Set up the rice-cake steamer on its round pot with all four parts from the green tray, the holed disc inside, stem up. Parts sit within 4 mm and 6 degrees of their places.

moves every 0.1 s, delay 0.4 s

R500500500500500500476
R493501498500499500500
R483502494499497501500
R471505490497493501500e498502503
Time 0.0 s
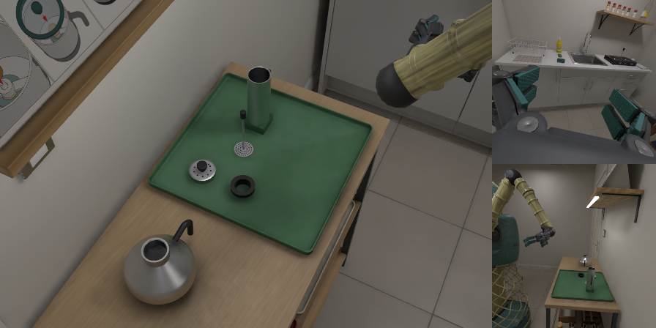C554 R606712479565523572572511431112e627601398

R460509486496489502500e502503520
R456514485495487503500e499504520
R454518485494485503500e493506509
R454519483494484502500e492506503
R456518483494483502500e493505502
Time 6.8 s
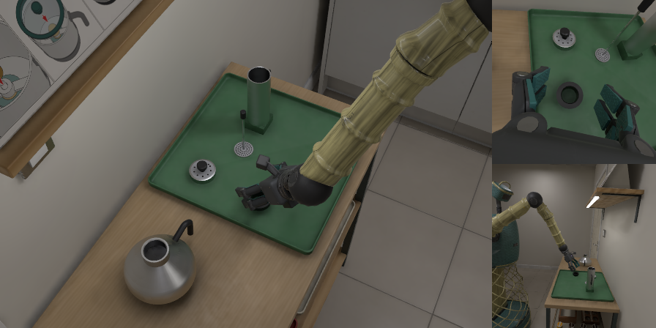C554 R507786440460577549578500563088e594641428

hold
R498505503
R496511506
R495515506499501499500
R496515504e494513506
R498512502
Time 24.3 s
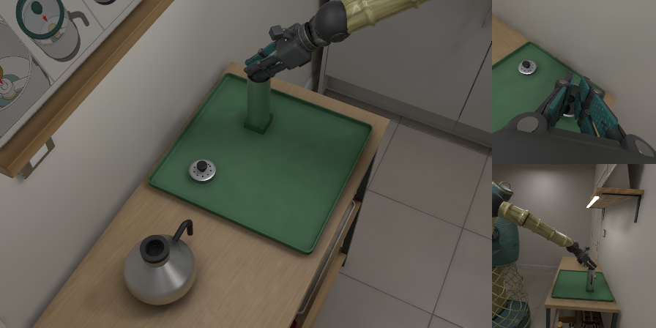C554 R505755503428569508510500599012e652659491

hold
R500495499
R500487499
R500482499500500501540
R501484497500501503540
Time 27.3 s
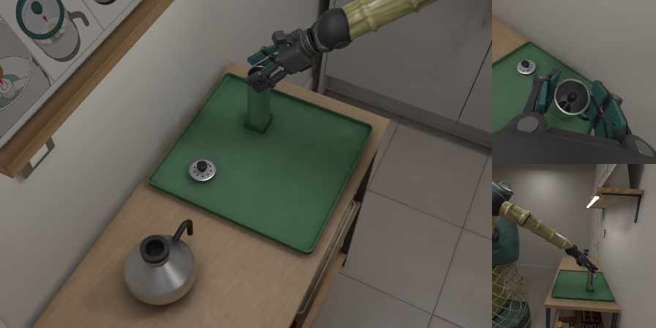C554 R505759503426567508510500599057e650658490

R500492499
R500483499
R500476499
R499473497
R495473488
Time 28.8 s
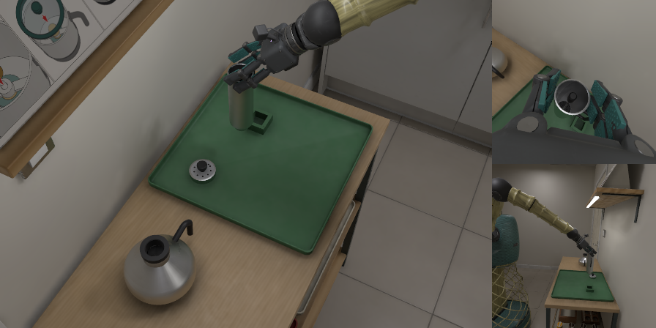C554 R492734477426567510513500599057e638634468

R478487454500501501500e478491469
R478488453500501501500e478493469
R478489453500502500500e478494469
R478490453e478496469
R477490453e478498469
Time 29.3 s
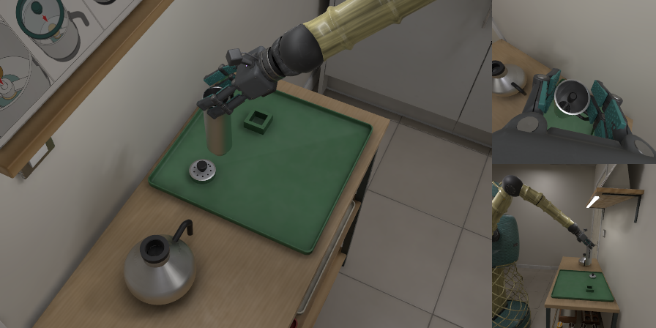C554 R480726452426567512516500599057e625626450

R478491453500501501500e478499469
R478491453500502501500e479501469
R478493453e478503469
R478494453e478505470
R479496457500501500500e480506471
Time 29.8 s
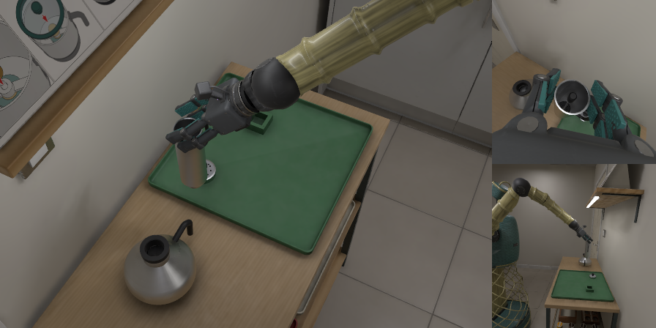C554 R468721429427567514518500598057e615625436

R482499461e481507474
R486501469e485506479
R490502478e489505484
R495503488e493504491
R498504495e496503495
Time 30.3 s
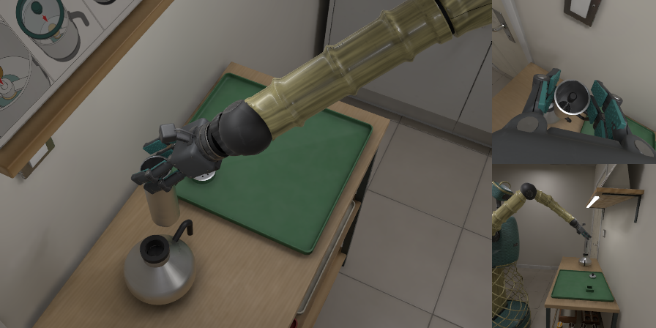C554 R455718403427566516521500598057e603627420

Re498501498
hold
R501499499
hold
hold
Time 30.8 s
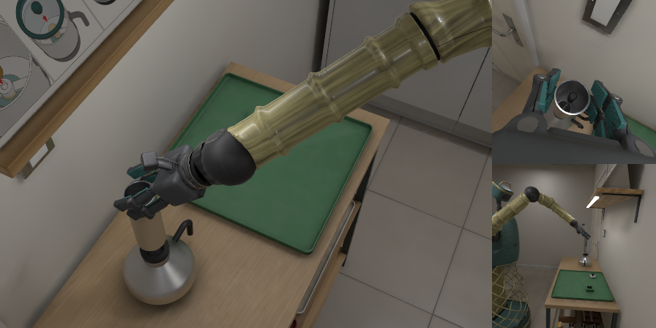C554 R450720393427566516521500598057e597630412

hold
hold
hold
R501499501
hold
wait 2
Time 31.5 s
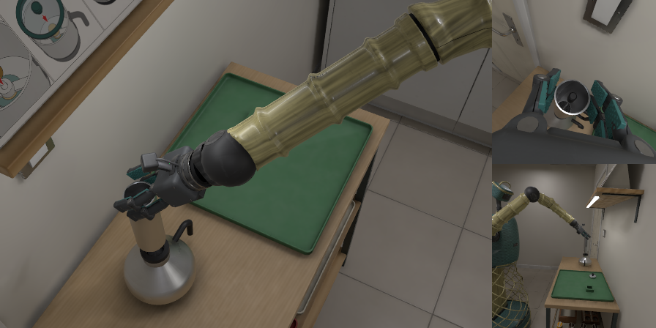C554 R450720393427566516521500598057e597630412

R501505500
R501510500
R501510499501500500500
R501507499501501500500e497502497
R501507500e497503499
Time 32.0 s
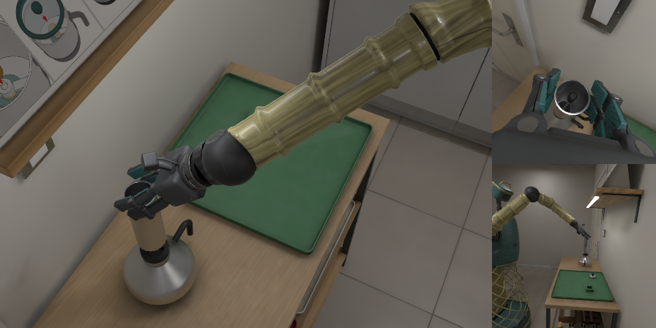C554 R450720393427566516521500598057e597629412

R500508501
R500509500
R500509499
R501508499
R501506500
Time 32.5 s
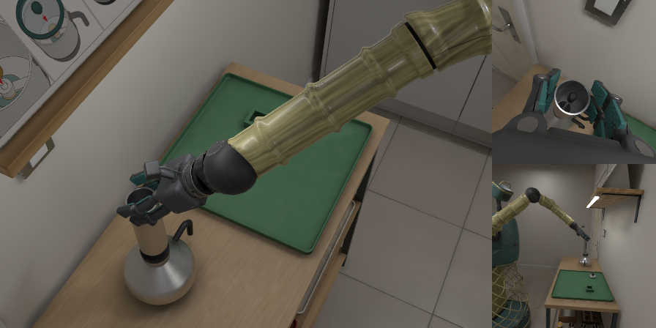C554 R451726393427566517521499598057e596631411

hold
hold
R500500500500500500517
hold
hold
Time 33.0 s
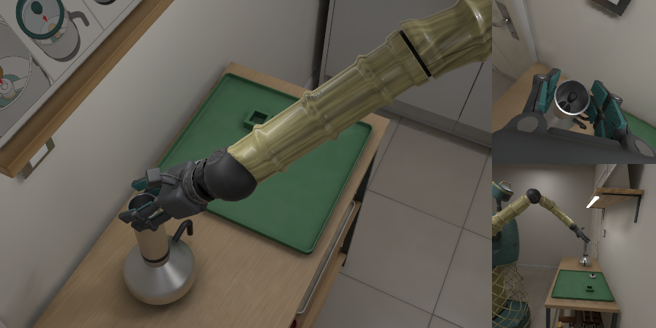C554 R451730393427566517521499598057e594632409

hold
R500499500
R501490500
R501480500
R502469501
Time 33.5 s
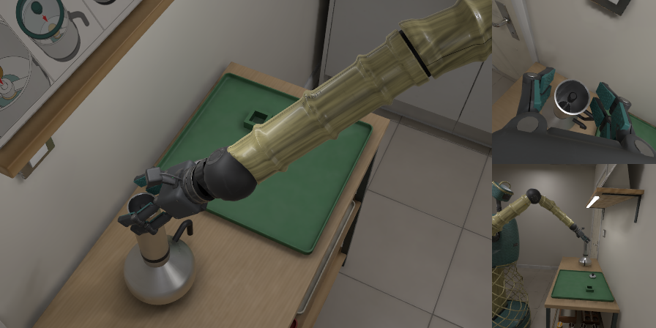C554 R451730393427566516521499598074e594632409

R503464505500499500480e514491516
R507470514e516491521
R512483524e517491522
R517499535e517492522
R520513541e516495523
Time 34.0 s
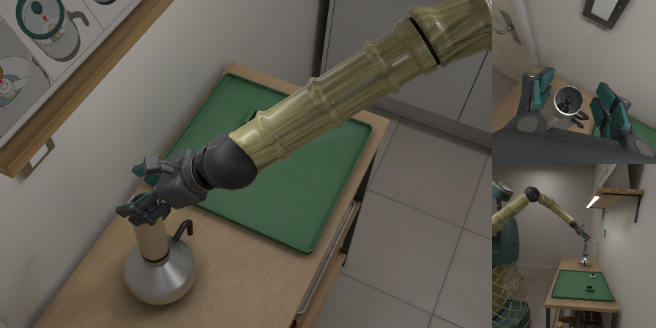C554 R451718394427566517521499598070e599628413

R520523543e512498521
R519529542e509500518
R517533539e505504517
R516535538500500500500e503509521
R516537537e503515529
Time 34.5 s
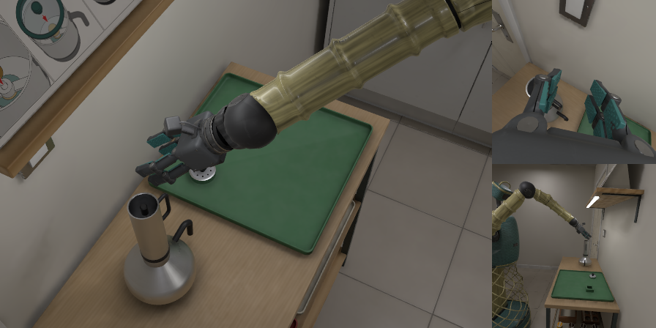C554 R460718411426566516521499598054e606625422

R515539537e504522539
R514540536e505528544
R512540535
R510541533
R509543531500499501500
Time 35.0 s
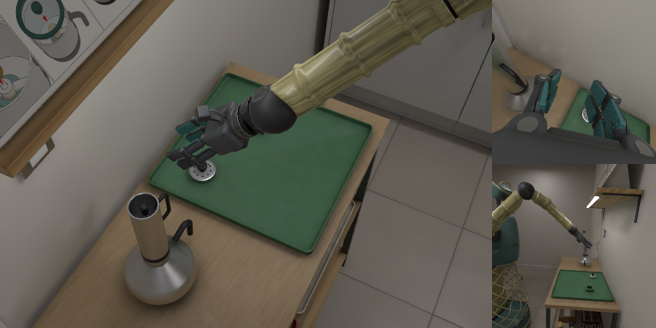C554 R469737432426566516520499598054e609629435

R507545530e505544542
R505546530e503545536
R501544525e500543528
R498541519e498540521
R496533513e496533514
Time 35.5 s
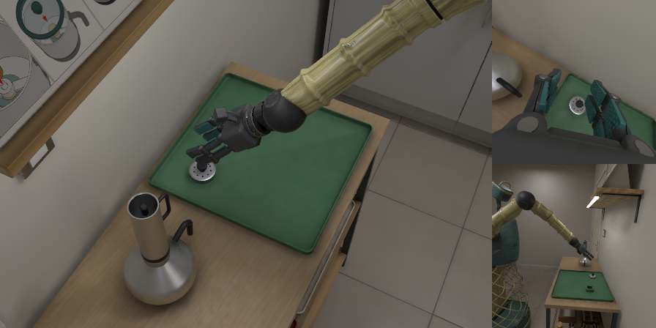C554 R475761450426566515519500598054e611647458

R495525508e495525508
R495515504500500500500e496516504
R497508501e497509501
R499503500
hold
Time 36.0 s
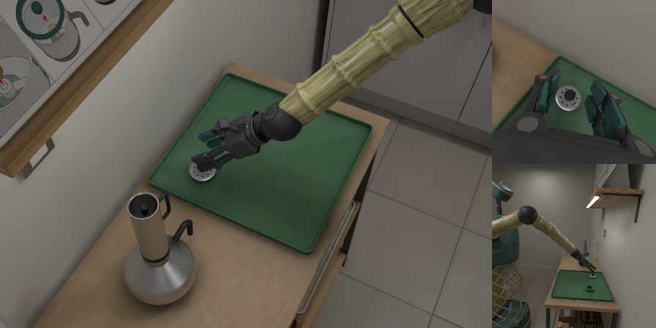C554 R475782462426566515519500598054e611669472

hold
R496505500
R493510500
R493513499
R494513500
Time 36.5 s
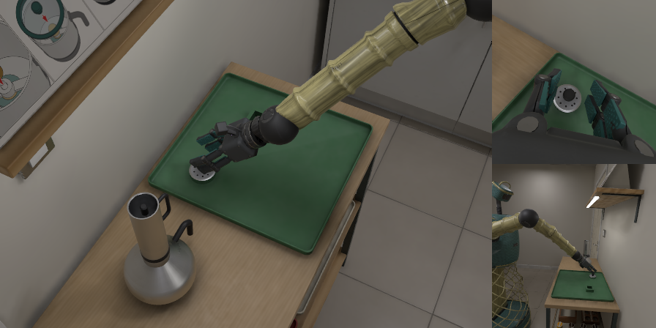C554 R474786463426566515519500598054e609673472

R497511500
R498508500
R498504500
hold
hold
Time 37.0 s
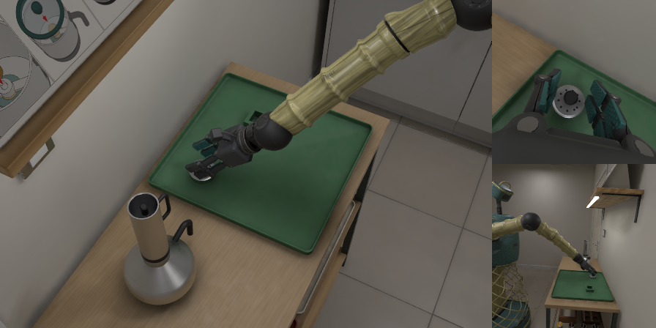C554 R471792463426566515519500598054e606678471

R501500499500500500460
R500500499500500500460
R500500500500500500460
R500499500500500500474
hold
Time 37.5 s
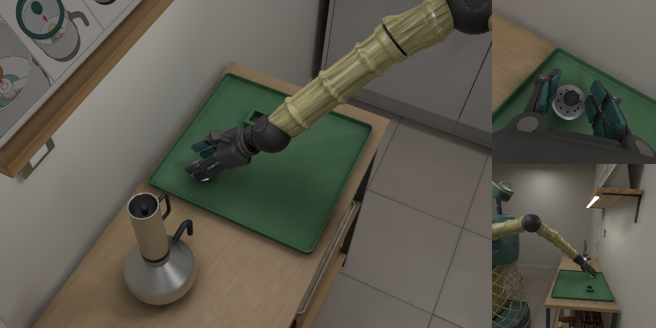C554 R470793463426566515519500598053e605681472

hold
hold
R500490499
R500478499
R500464497500501500500
R499455494
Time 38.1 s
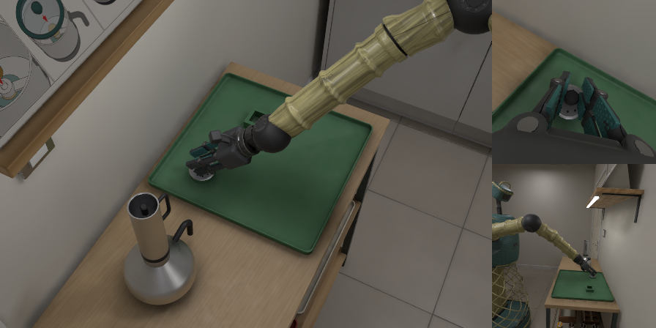C554 R470793463426566515519500598024e605680472

R498451491
R497450488500501500500e501454473
R496451484e500455469
R495452481500502499500e499455463
R494453477e497457457
